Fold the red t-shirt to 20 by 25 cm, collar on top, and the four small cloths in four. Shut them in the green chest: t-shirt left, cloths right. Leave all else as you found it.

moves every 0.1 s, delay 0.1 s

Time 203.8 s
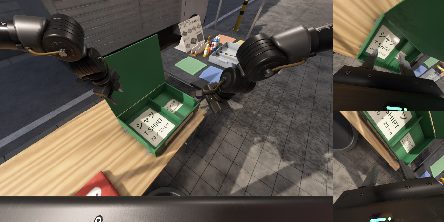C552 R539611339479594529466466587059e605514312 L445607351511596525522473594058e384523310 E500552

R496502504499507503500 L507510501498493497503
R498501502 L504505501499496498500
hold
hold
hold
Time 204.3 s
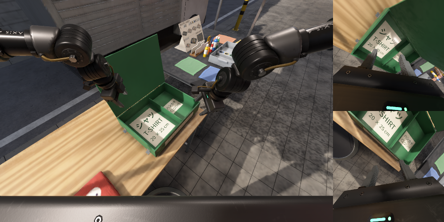C552 R536611340479593529477466591059e604515314 L448612352513596524509475596061e385527312 E500552

hold
hold
B500500501
B499500505
B498500513
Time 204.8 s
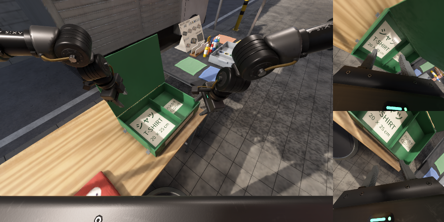C552 R536611340479593529477466591059e604515314 L447611352513596524510474596061e385527312 E500552

B497500525
L498500499 B496500536
R497500500 L497500499 B495500545
B494500554
B492500563
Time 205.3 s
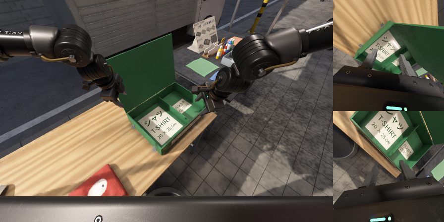C552 R536611341479593529477466591059e606515312 L447611352513596524510474596061e387527315 E500552

L499499499 B491499569
L499499498 B490499576
R499499499 B490499581
B489499585
L500500500500499500500 B489499588
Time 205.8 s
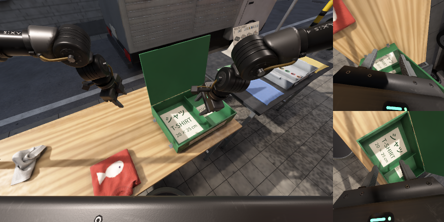C552 R536611341479593529477466591059e606515311 L447611352513596524510474596061e387527316 E500552

L500500499 B488499589
B488499589
B488499588
B489499584
L500500500 B490499579
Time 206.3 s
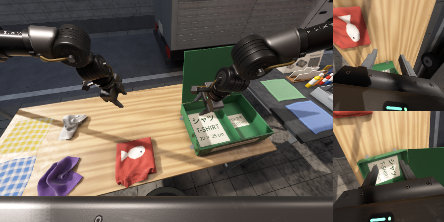C552 R536611341479593529477466591059e606515312 L447611352513596524509474596061e387527316 E500552

B490499575
B491499567
B492500559
L502499500 B493500551
B494500542
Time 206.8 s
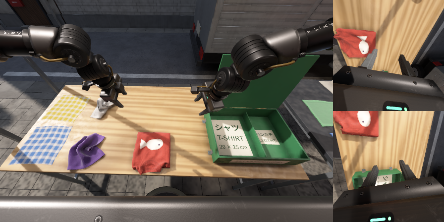C552 R536611341479593529477466591059e605515313 L447611352513596524509474596061e387527315 E500552

R502500500 B496500532
L501500500500501500500 B497500521
R502500500 B498500509
L502500500
R502500499
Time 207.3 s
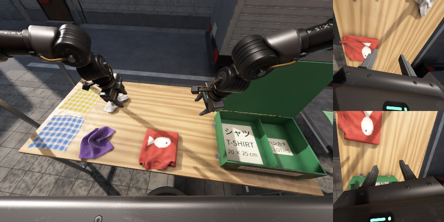C552 R537611341479593529477466591059e604515314 L447611352513596524510474596061e385527312 E500552

hold
L500500501
hold
hold
hold
